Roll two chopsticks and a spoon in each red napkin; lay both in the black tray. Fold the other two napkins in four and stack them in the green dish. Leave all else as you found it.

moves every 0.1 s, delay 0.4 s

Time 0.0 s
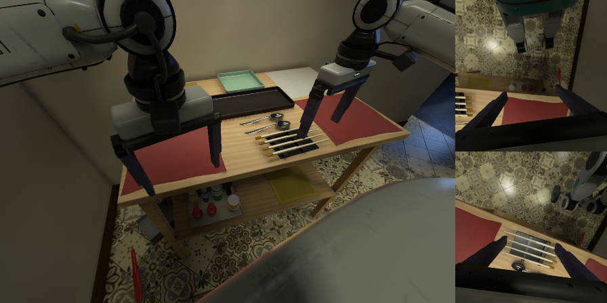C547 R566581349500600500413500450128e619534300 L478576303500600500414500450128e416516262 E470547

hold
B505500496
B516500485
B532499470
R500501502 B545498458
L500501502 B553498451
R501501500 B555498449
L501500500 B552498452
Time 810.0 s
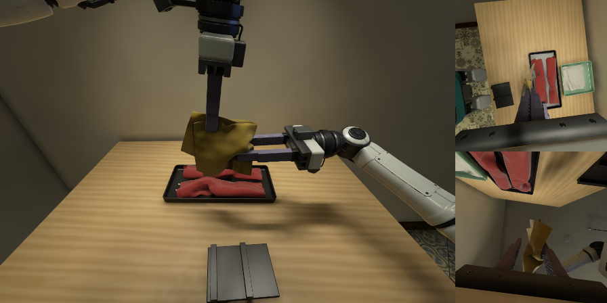C534 R505559338400508498502499400053e609571276 L491544336488599508498492600003e442496286 E500534

R501500500500500495500
R500500500500500496500
hold
R500500499500500499500
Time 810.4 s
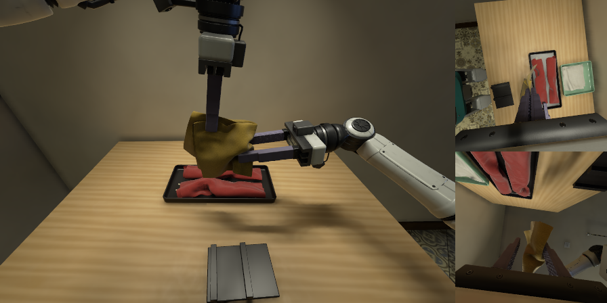C534 R506559338401516498502500400059e610568277 L491544336488599508498492600003e442496286 E500534

hold
hold
hold
hold
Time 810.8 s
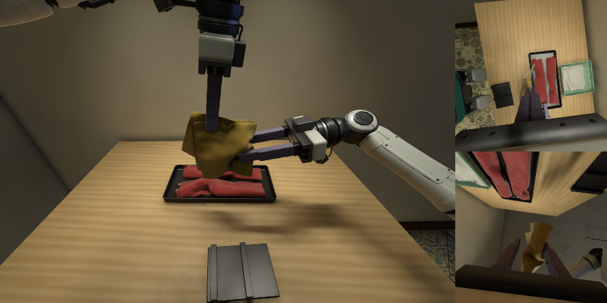C534 R506559338402522498502499400059e611565278 L491544336488599508498492600003e442496286 E500534

hold
hold
hold
hold
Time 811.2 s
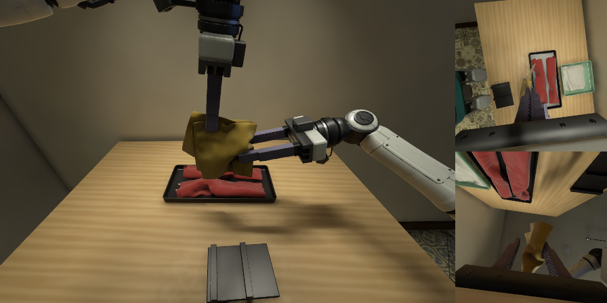C534 R506559338403522498502499400059e611565278 L491544336488599508498492600003e442496286 E500534

hold
R503500499500500499503
R507499498500500497513
R512499497501500495500
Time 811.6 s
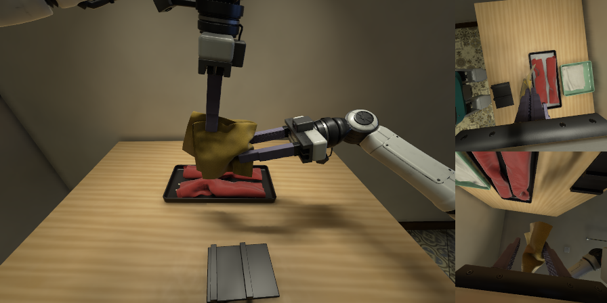C534 R506559338402522498502499400059e611565278 L491544336488599508498492600003e442496286 E500534

R516499496501500493516
R516497496501500492500
R513495497501499492500e506483500
R510493499501499492500
R508492501501500491500
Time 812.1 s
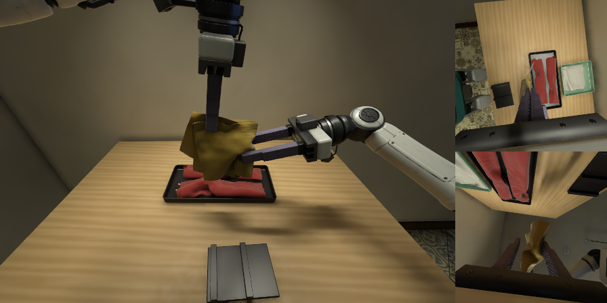C534 R510559337404527498502500400064e613562277 L491544336488599508498492600003e442496286 E500534

R507492501501500491500
R507492501501500491497
R505492501501500492500
R503491501501500492494
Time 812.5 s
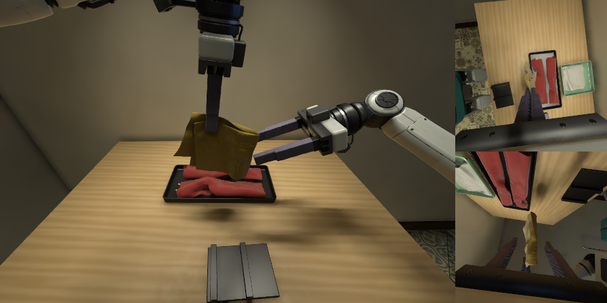C534 R515557336408539498502501400075e615555277 L491544336488599508498492600003e442496286 E500534

R501490501501500491500
R500489501501501491496
R500490502501501491500
R500490501501500492496
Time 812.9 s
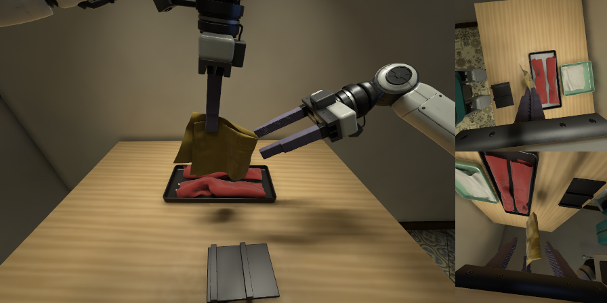C534 R518554336413549499502502400075e614550279 L491544336488599508498492600003e442496286 E500534

R500490501501500492500
R500490502501501492500
R500493501501501494500
R500496500501500497500
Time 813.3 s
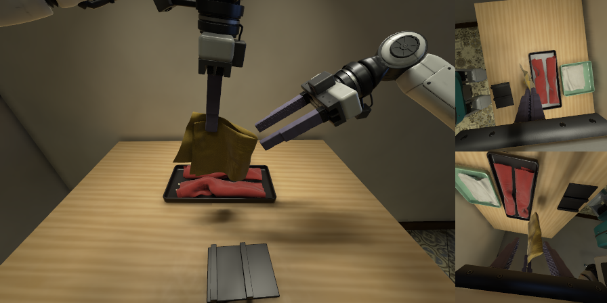C534 R518549337421562501502504400061e610542283 L491544336488599508498492600003e442496286 E500534

hold
hold
hold
hold
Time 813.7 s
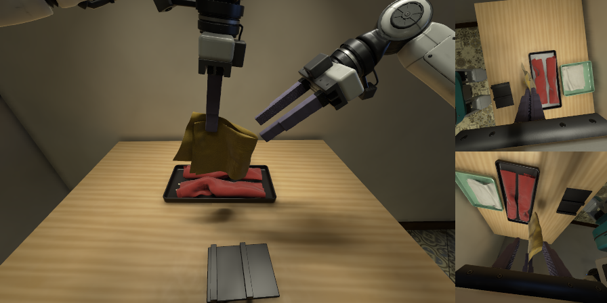C534 R518545337428569502502505400061e608537285 L491544336488599508498492600003e442496286 E500534

hold
hold
hold
hold
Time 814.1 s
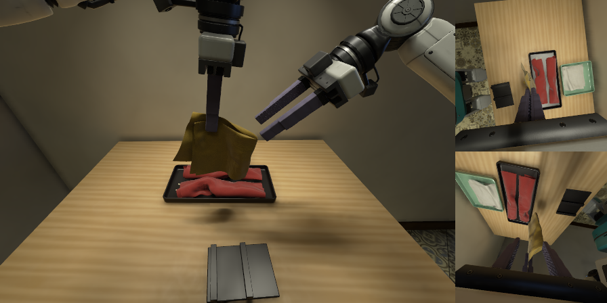C534 R518545337428569502502505400061e607537285 L491544336488599508498492600003e442496286 E500534

hold
hold
hold
R500499500500501499500
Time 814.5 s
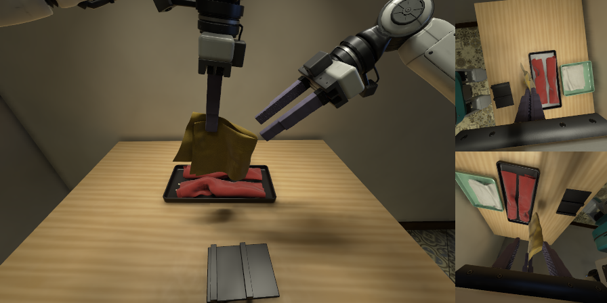C534 R518545337428569502502505400061e607537285 L491544336488599508498492600003e442496286 E500534

R500499498500502498500
R499498495500504498500
R500497494500505497500
R500497494501506497500
R500498493501507497500e507490493
R500498493500507497500e506491494
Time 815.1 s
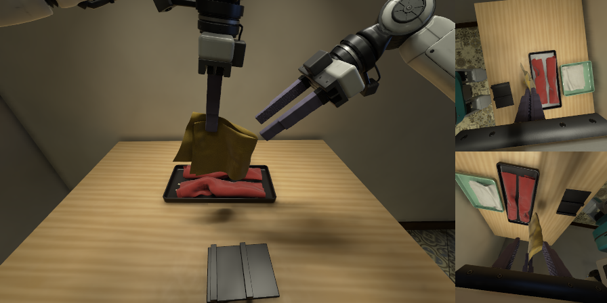C534 R518545337429571504500505400061e608536285 L491544336488599508498492600003e442496286 E500534

R500497493500506497497
R499498494500506496500
R497500495500507496492
R493504497500506496500
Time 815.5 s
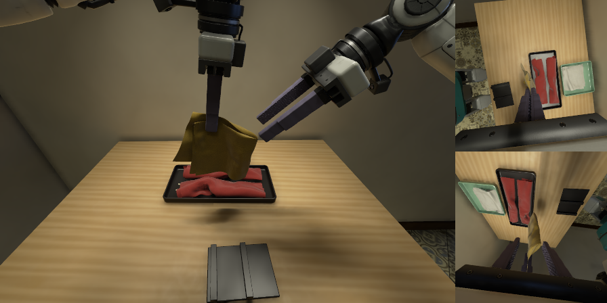C534 R518543334433574512490507401061e611532282 L491544336488599508498492600003e442496286 E500534

R491507500499506496494
R489509501498506495500
R489509501499506495495
R489509501499505496500
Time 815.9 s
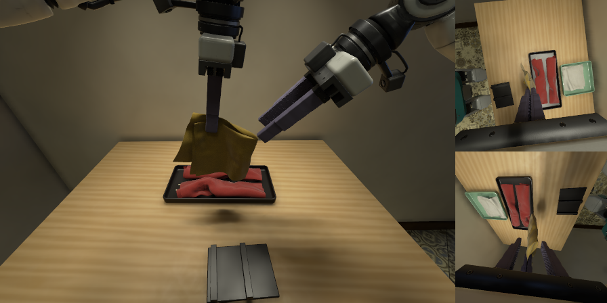C534 R517544332439577518481508402053e611530282 L491545336488599508498492600003e442496286 E500534

R491509501499505497500
R493506501499504497500 L500500500
R495503501500503498500
R498501500
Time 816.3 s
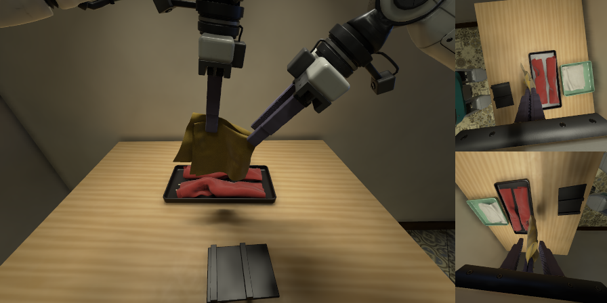C534 R513547332446581522473508404042e606527285 L491545336488599508498492600003e442496286 E500534

R500501500500500500497
R500500500500500500497
hold
hold
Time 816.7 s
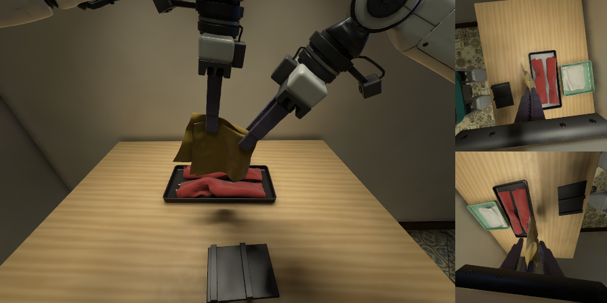C534 R510550332450583524468508406042e604526286 L491545336488599508498492600003e442496286 E500534

hold
hold
hold
hold
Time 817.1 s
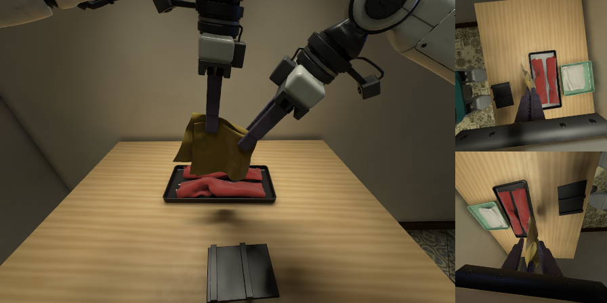C534 R510550332450583524468508406039e604526286 L491545336488599508498492600003e442496286 E500534

R499500500499500499491
R498500501499500498500
R498500501499500497485
R498499501499500497500
R498499501499500498497
R498500500500500498500
R499500500
